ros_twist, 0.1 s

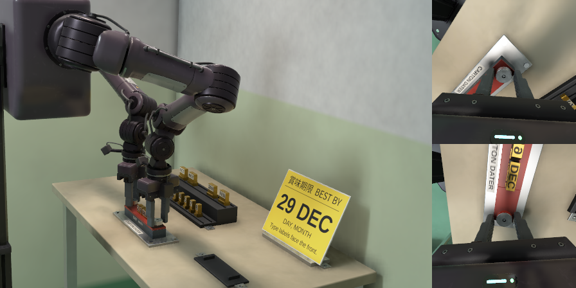R 341 -32 906, 0 0 -100, 97 24 0, 37. L 343 145 906, 0 0 -100, 78 63 0, 36. Base. Camera -332 -1431 1513, 50 83 -24, 86 -51 5

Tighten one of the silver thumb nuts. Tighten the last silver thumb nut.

right_twist: {linear: {x: -0.001, y: -0.001, z: -0.004}, angular: {x: 0.00, y: 0.02, z: 2.10}}
right_gripper: {position: 0.037}
left_twist: {linear: {x: 0.000, y: 0.000, z: 0.000}, angular: {x: -0.01, y: 0.01, z: 2.11}}
left_gripper: {position: 0.036}
cmd_vel: {linear: {x: 0.000, y: 0.000}, angular: {z: 0.00}}
